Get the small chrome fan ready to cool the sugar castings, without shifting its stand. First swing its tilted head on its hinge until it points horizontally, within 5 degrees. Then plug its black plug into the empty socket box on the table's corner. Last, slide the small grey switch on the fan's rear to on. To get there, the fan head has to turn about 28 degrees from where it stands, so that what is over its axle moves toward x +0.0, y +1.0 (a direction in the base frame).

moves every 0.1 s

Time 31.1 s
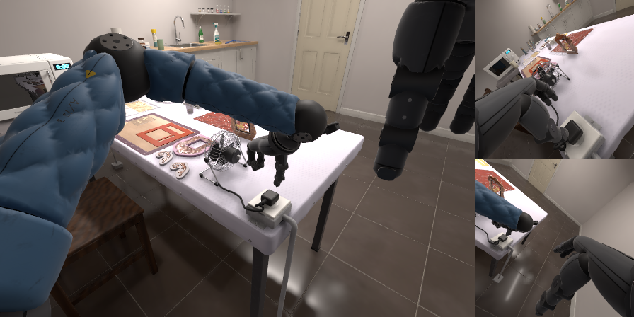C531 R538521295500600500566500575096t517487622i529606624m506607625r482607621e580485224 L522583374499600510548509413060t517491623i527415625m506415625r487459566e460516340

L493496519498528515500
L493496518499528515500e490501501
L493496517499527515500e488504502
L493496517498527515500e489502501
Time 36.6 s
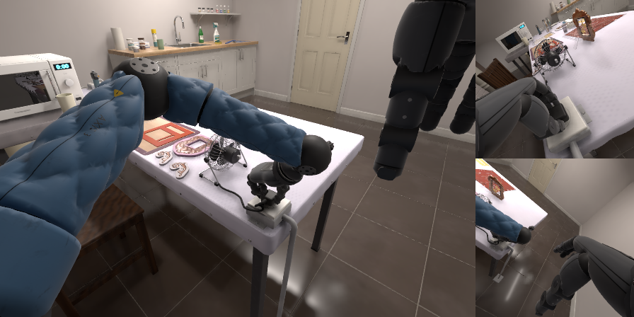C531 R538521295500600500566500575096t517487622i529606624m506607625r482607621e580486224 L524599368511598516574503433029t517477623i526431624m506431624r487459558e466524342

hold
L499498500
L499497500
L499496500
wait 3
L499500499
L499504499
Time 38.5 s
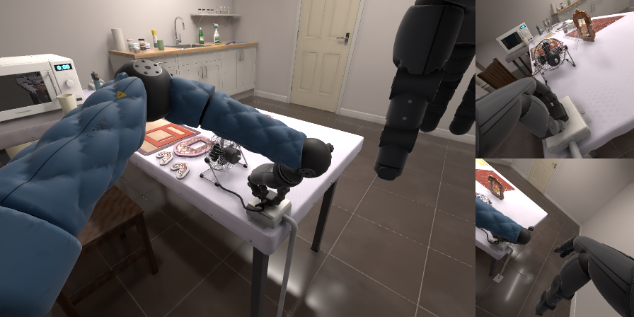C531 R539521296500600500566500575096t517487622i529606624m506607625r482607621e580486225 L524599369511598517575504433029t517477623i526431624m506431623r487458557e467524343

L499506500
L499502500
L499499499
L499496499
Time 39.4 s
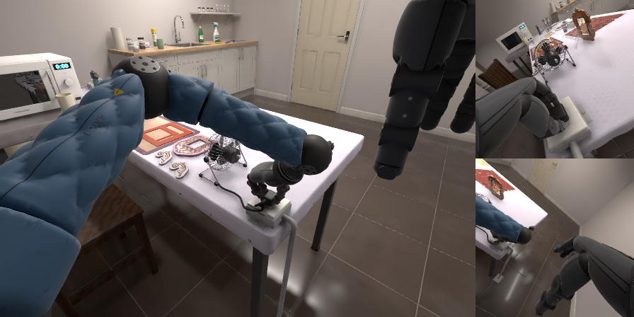C531 R538521295500600500566500575096t517487622i529606624m506607625r482607621e579485224 L523598368510598515574503433030t517477623i526431624m506431624r487458557e466523341

hold
L499496500t502479494i499511497m500510496r500499500
L499498500t499500500i500501500m500501500r500500501
Lt500501500i500499500m500499500r500501500
Lt500501500i500498500m500498500r500501500
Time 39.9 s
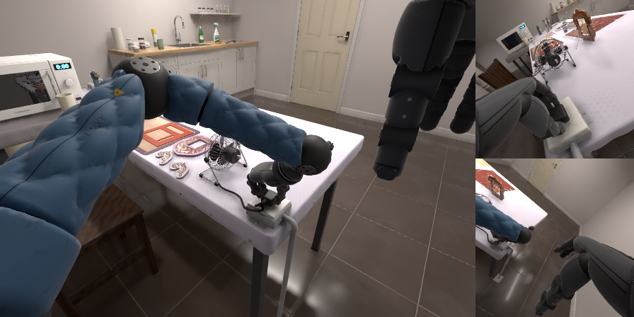C531 R538521295500600500566500575096t517487622i529606624m506607625r482607621e580485224 L523599368510598516574503433034t516481624i526430625m506430624r487459557e466523342

Lt500500499i500497500m500497500
L500496498t500501500i500497500m500497500
L500485498500502501500t501507500i501492500m500492500r500500503
L500471500499505502500t501513500i501487500m500487500r500501505e493490498
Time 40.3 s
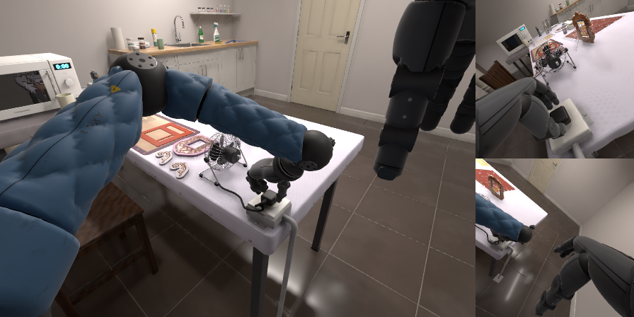C531 R538521295500600500566500575096t517487622i529606624m506607625r482607621e580485224 L523594368509598515573504432043t517484623i526424625m506425624r487459558e465522341

L498463505498512505500t501511500r500501505e490487497
L496464510497519509500t500506500r500501506e488485496
L495476514497524512500t500501500r500500505e489489497
L494490517498527514500e491498500
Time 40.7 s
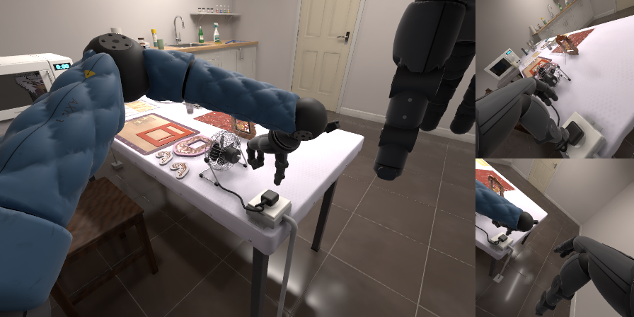C531 R538521295500600500566500575096t517487622i529606624m506607625r482607621e580485224 L521582374498599510548510413061t517493623i527415625m506415624r487460565e459516340

L494497518498528515500t500499500
L493497518498528515500r500500501
L493496518499528515500
L493497517499528514500
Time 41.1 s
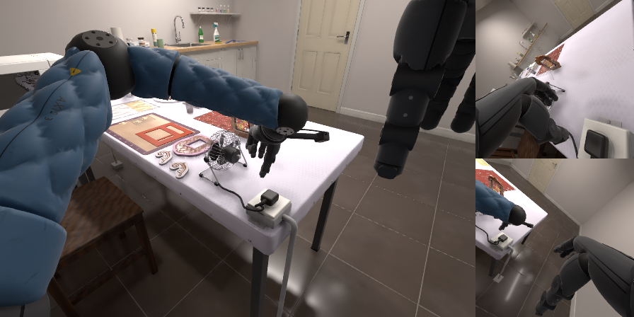C531 R538521295500600500566500575096t517487622i529606624m506607625r482607621e580485224 L518581382480597512504513401060t517492623i527415625m506415624r487460567e454515340

L493497517499528514500
L492497517498528515500
L493497517498528515500
L492499517499527514500
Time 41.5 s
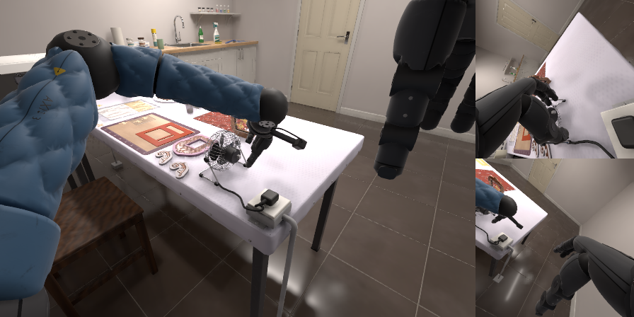C531 R538521295500600500566500575096t517487622i529606624m506607625r482607621e580485224 L514581391465591521460506408060t517492623i527415625m506415624r487460567e448515340

L489505516500525513500
L486510516502521511500
L486512512502515507500
L489512508502510504500
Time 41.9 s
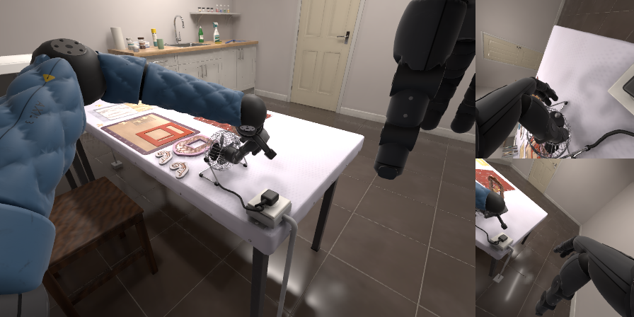C531 R538521295500600500566500575096t517487622i529606624m506607625r482607621e580485224 L508586398460586533436500423060t517492623i527415625m506415624r487460567e441517340

L494507503
L498501500
hold
hold
L498502500
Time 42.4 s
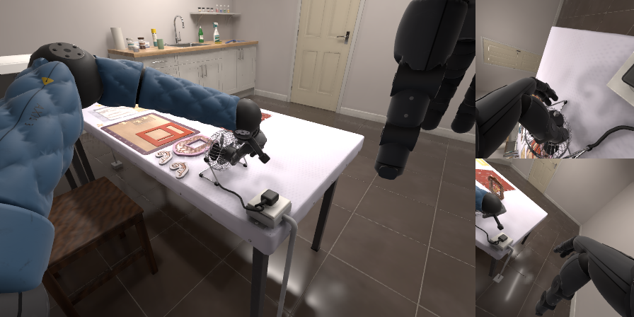C531 R538521295500600500566500575096t517487622i529606624m506607625r482607621e580485224 L508587399460585535434500425060t517492623i527415625m506415624r487460567e440519340

L495506502
L493509504
L493511504
L494509502
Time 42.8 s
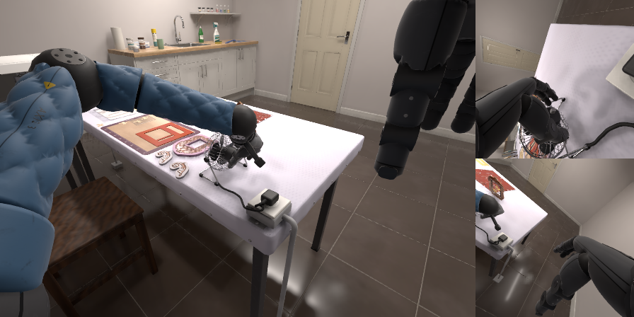C531 R538521295500600500566500575096t517487622i529606624m506607625r482607621e580485224 L505592401460585535434500425060t517492623i527415625m506415624r487460567e439521341

L495505500
L496502497500501500500
L496500494
L496498494
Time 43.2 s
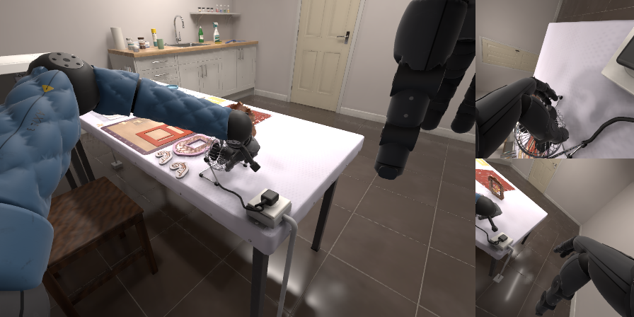C531 R538521295500600500566500575096t517487622i529606624m506607625r482607621e580485224 L503594400461585535434500425061t517492623i527415625m506414624r487460567e437522341

L495498494
L496498494e497505501
L497498495e497505501
Le501502501
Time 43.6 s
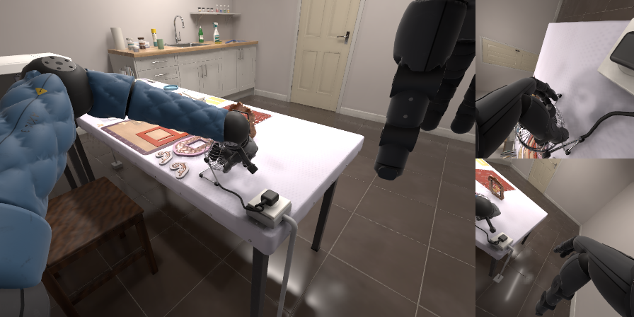C531 R538521295500600500566500575096t517487622i529606624m506607625r482607621e580485224 L502594399461585535434500425061t517492623i527415625m506413625r487460567e434523341

Lm500503500
hold
hold
Lm500503500
